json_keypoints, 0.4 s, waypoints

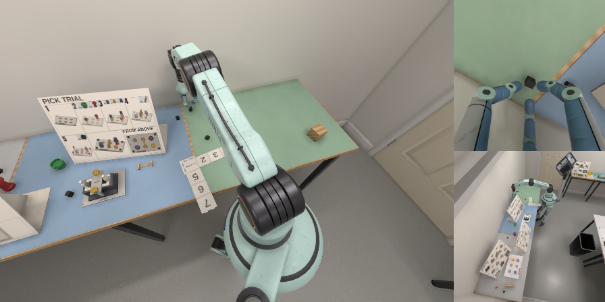R 525 -411 56, 0 0 -100, 63 78 0, 30, tips 0 -23 147, 20 11 147, -20 12 146. Base. Head -63 57. Camera 4 148 708, 25 -48 -84, -89 -46 0
{"arm": {"points": [525.1, -411.1, 176.2, 508.9, -430.6, 56.2, 540.5, -391.3, 56.1], "thumb": [0.0, -23.1, 146.8], "index": [20.1, 11.3, 146.6], "middle": [-20.1, 12.1, 146.3]}, "base": [0.0, 0.0, 0.000], "head": [-1.098, 1.000]}

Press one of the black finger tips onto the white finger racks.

{"arm": {"points": [525.7, -412.0, 168.4, 509.5, -430.6, 48.4, 540.6, -391.4, 48.5], "index": [19.4, 10.9, 146.5], "middle": [-19.4, 12.0, 146.2]}, "base": [0.1, -0.1, 0.000], "head": [-1.096, 1.000]}
